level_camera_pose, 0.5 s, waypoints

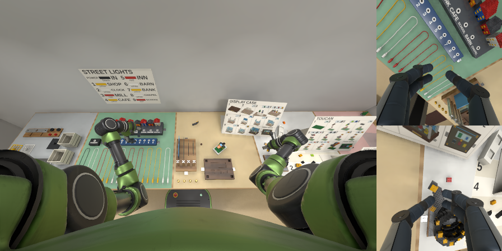R 586 862 336, 23 95 22, 94 -28 19, 12, tips 0 -17 146, 12 14 147, -12 12 147. L -340 738 351, 0 100 0, 67 0 74, 24, tips 0 21 146, 12 -20 147, -12 -20 147. Base. Head 0 59. Camera 960, 0 86 51, 100 0 0
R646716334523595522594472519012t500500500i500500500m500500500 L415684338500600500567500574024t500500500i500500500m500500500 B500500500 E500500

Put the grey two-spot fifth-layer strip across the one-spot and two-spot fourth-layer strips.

R650713327525594524544467584000t500507498i500494498m500495498 Lt500499500i500501500
